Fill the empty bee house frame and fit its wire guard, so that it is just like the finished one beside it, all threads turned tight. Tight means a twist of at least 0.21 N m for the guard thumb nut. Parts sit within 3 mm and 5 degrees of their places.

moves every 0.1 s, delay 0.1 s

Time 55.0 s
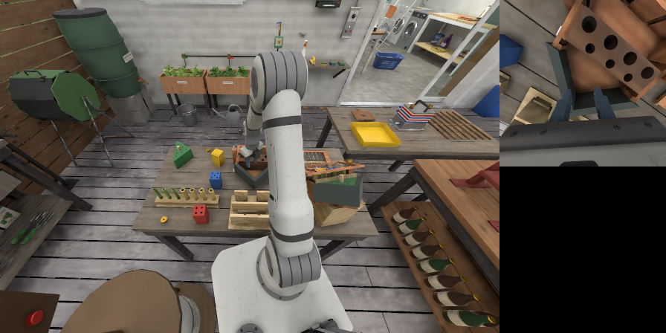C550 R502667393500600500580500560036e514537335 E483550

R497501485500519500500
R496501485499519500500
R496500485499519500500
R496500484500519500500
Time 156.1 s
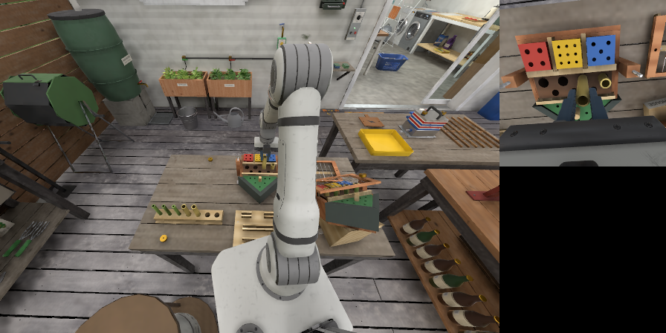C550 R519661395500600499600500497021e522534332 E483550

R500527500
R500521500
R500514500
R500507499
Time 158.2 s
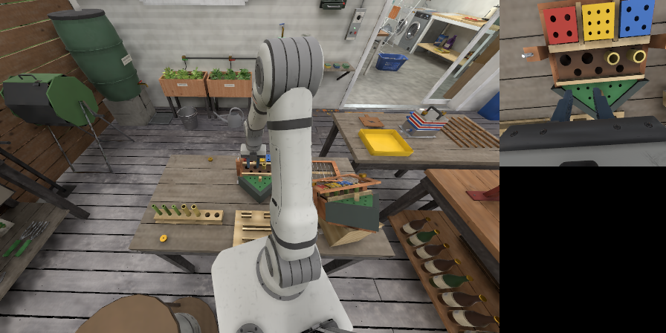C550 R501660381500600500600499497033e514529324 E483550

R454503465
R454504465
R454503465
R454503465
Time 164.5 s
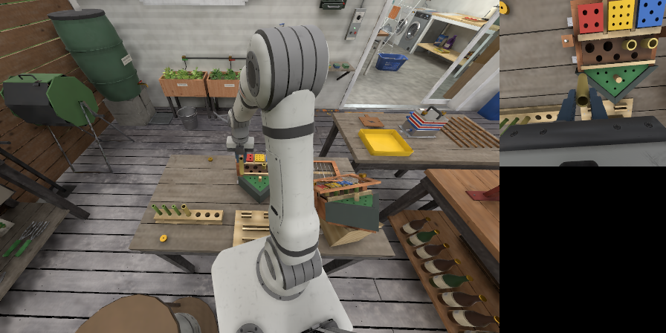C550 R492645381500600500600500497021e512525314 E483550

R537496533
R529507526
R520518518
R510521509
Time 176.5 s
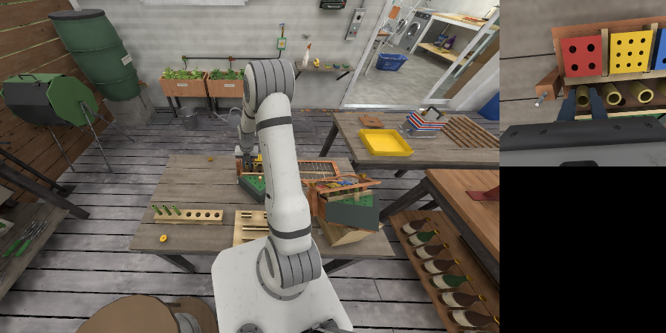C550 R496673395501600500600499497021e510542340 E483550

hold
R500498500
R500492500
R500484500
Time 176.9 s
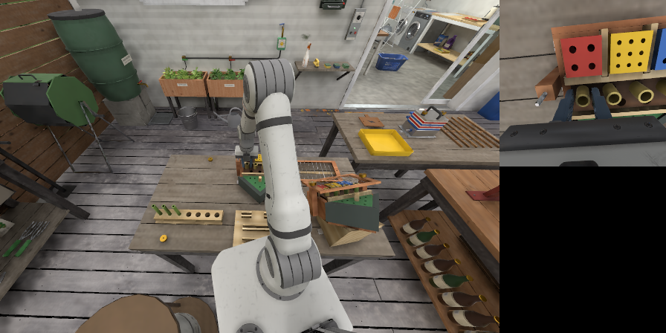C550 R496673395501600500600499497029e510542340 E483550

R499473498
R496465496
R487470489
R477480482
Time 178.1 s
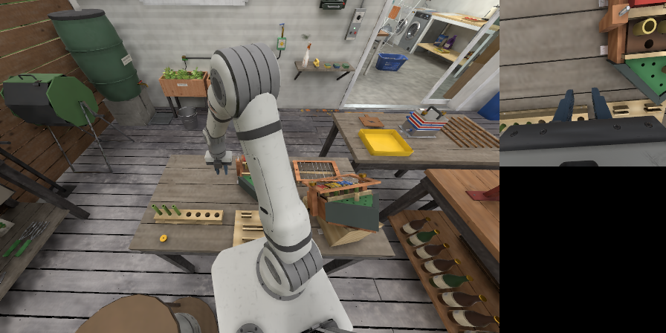C550 R465660371501600500600499497029e496531320 E483550

R457504467
R457504468
R458504468
R458504468
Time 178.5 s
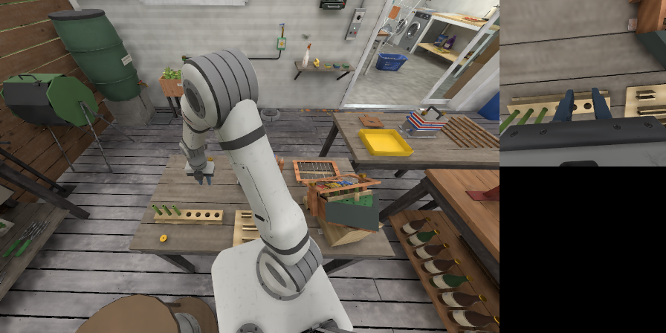C550 R447662358501600500600499497029e487532314 E483550

R457504467
R458504468
R460503469
R464503473
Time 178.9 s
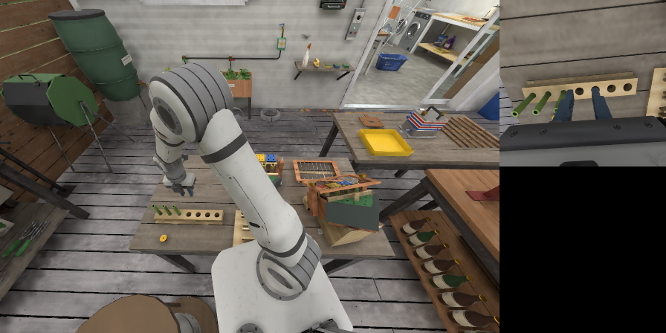C550 R429664344501600500600499497029e477534308 E483550

R473503479
R482501487
R492500494
R498500498
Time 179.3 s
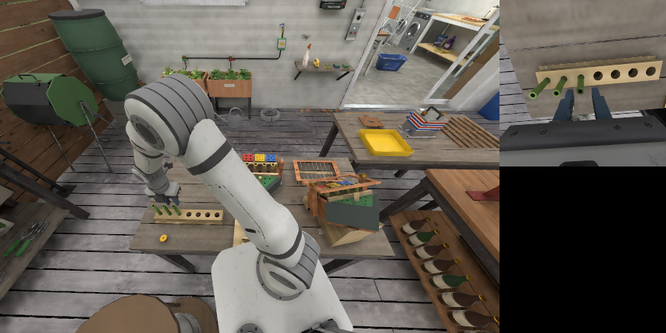C550 R417665335501600500600499497029e471537304 E483550

hold
hold
R500505500
R500510500
R500516500
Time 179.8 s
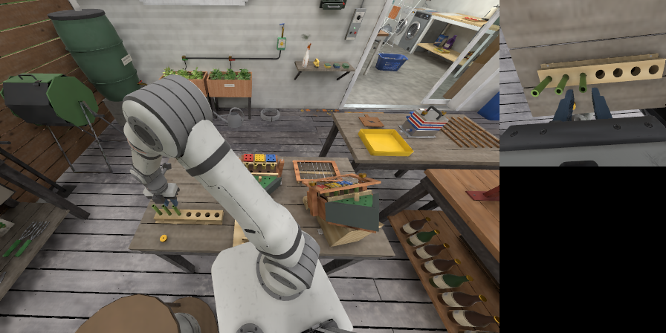C550 R416666334500600500600500497029e470538304 E483550

R500518500
R501517500
R501513500
R500507500
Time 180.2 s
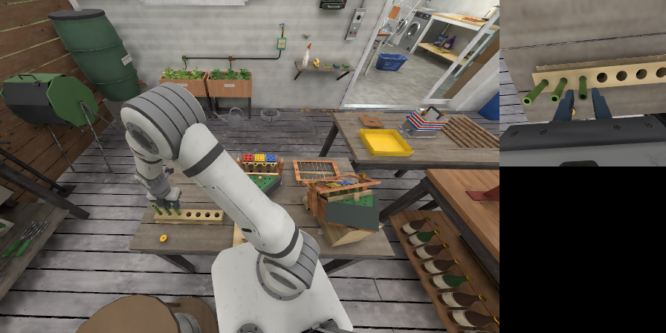C550 R416673334500600500600500497029e466541306 E483550

hold
hold
R500499500500500500481
hold
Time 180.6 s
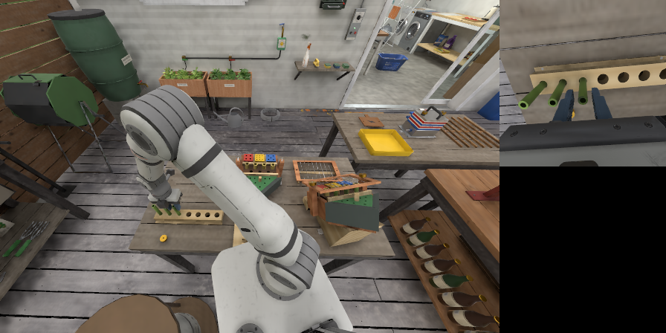C550 R416674334500600500600500497029e465542307 E483550

hold
hold
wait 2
R501500500500500500495
hold
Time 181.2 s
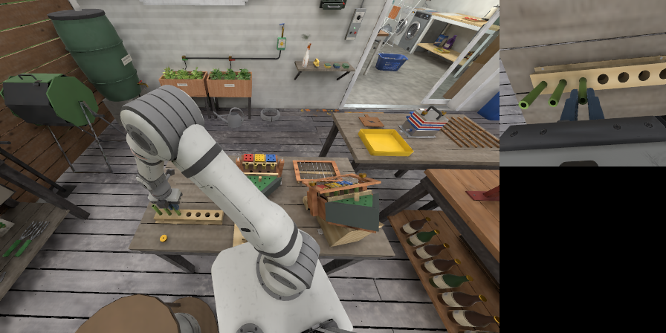C550 R416674334500600500600500497014e465542307 E483550

hold
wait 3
R500492500
R500482500
R502468500
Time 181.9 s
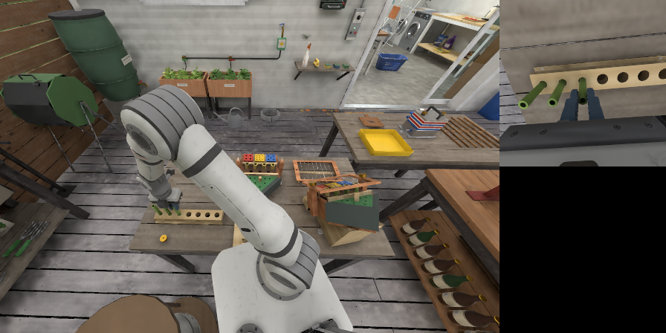C550 R416673334500600500600500497014e466541307 E483550

R506459502
R517462509
R530472515
R541483521
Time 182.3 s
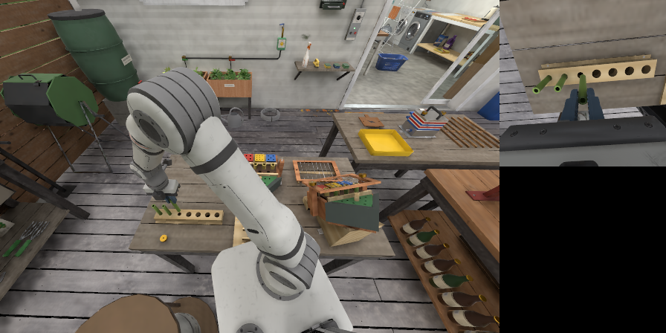C550 R419659336500600500600500497014e475533303 E483550

R548490523
R551493524
R551493525
R551492525
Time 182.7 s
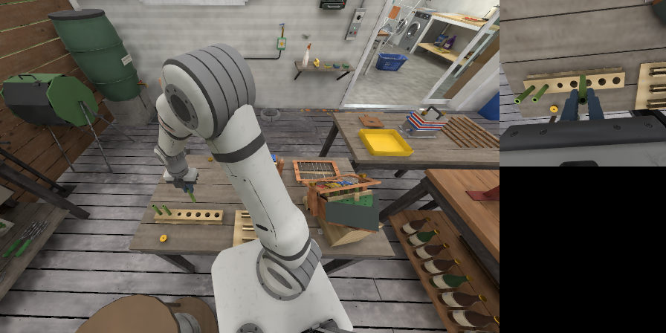C550 R439653345500600500600500497014e488527305 E483550

R551492525
R551492525
R551493525
R552493525
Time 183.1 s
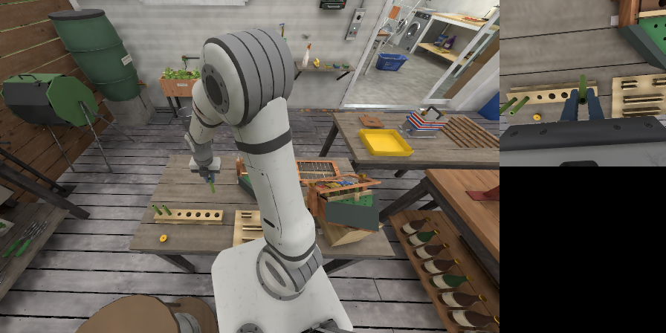C550 R460650356500600500600500497014e500524306 E483550

R552493526
R551493526
R551493526
R551492525
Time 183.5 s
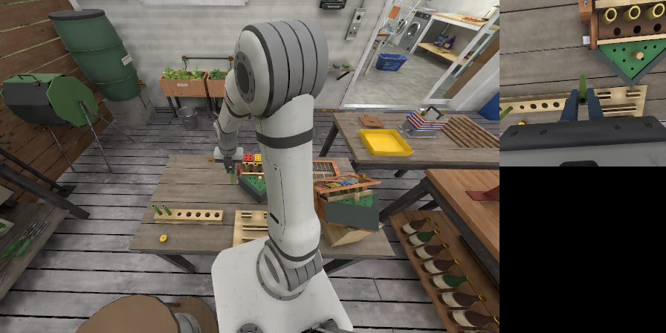C550 R482647366500600500600500497014e510522308 E483550

R551492525
R551493526
R551494526
R550495525
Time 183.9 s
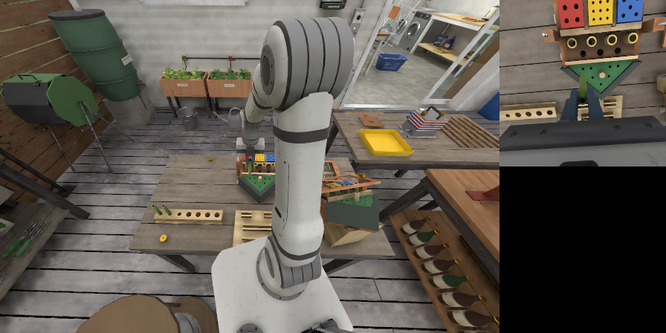C550 R503644377500600500600500497014e518522310 E483550

R546498523
R535510518
R523521513
R512524507
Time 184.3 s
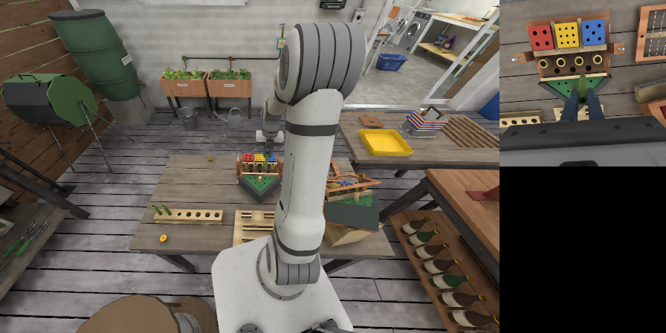C550 R522644386500600500600500497014e524524316 E483550

R504520502
R500512499
hold
hold
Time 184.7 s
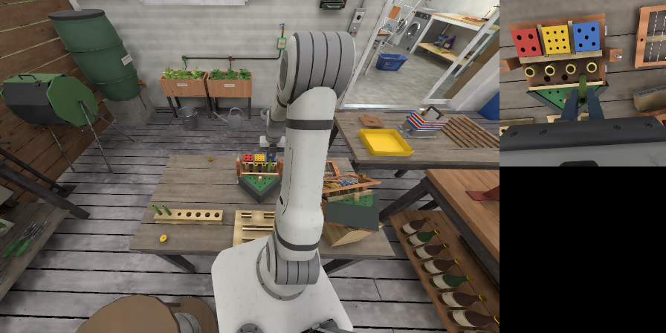C550 R525652387500600500600500497014e525527322 E483550

R500499500
hold
R500501500
R500503500
R500506500
R500508500
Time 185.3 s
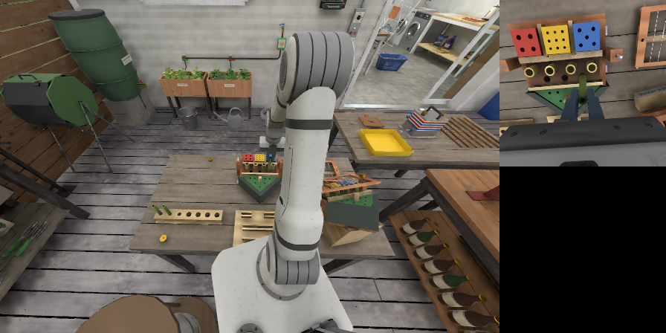C550 R525653387500600500600500497014e525528323 E483550

R500513500
R500518500
R500523500
R500526500
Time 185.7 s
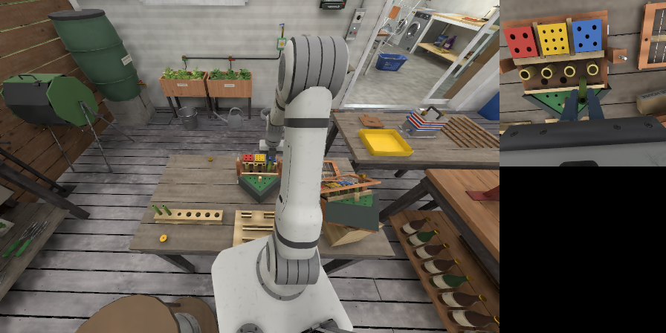C550 R525658387500600500600500497014e525530326 E483550

R500528501
R500527500
R500521500
R500513500
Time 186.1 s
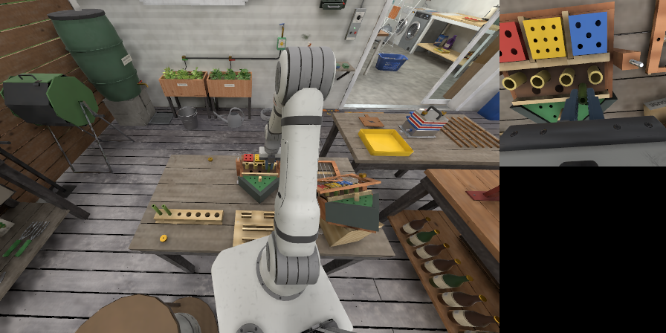C550 R525670387500600500600500497014e525535334 E483550

R500506500
hold
hold
R500500499500500500510
R500500499500500500508
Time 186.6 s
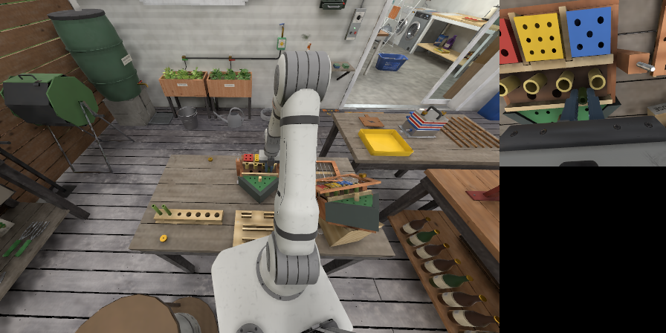C550 R525673388500600500600500497014e525537337 E483550

hold
R500500500
R500499500
R500492500
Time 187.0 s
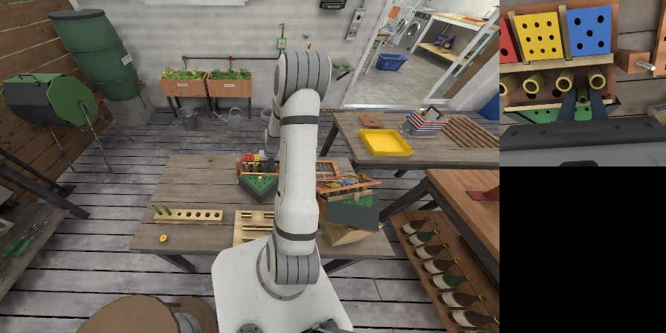C550 R525673387500600500600500497022e525537337 E483550

R499483500
R496473498
R491467496500500500506
R479473490
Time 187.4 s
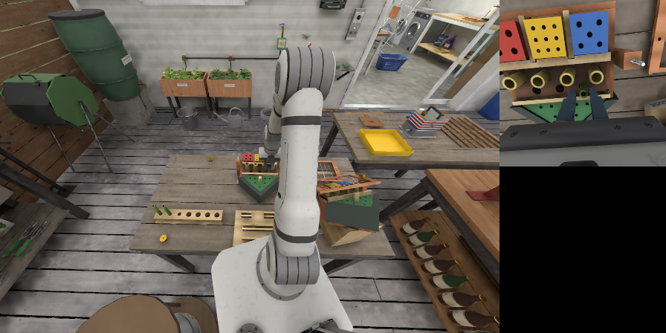C550 R524667387500600500600500497022e525534332 E483550

R466485485
R456495481
R451500479
R450502478
